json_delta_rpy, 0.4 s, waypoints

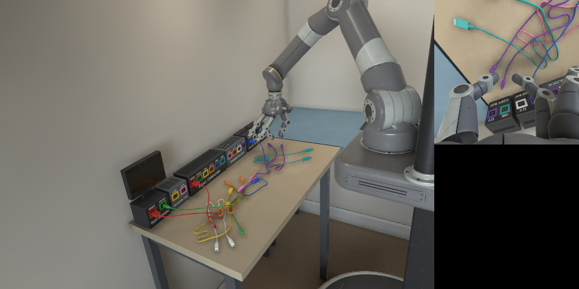R 576 -226 84, 2 3 -100, 39 92 4, 26, tips 0 -28 176, 30 122 160, 0 21 178, -30 124 157. Base. Camera -143 940 653, 63 -67 -40, -76 -64 -13

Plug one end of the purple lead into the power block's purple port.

{"arm": {"position": {"x": -4.3, "y": -13.1, "z": -2.6}, "rotation": {"roll": 0.5, "pitch": -0.1, "yaw": -8.4}, "grip": 0.00, "thumb": {"thumb_x": 0.0, "thumb_y": 9.4, "thumb_z": -2.7}, "index": {"index_x": 0.0, "index_y": 0.0, "index_z": -0.6}, "middle": {"middle_x": 0.0, "middle_y": -11.7, "middle_z": -4.6}, "ring": {"ring_x": 0.0, "ring_y": -2.5, "ring_z": 2.9}}}
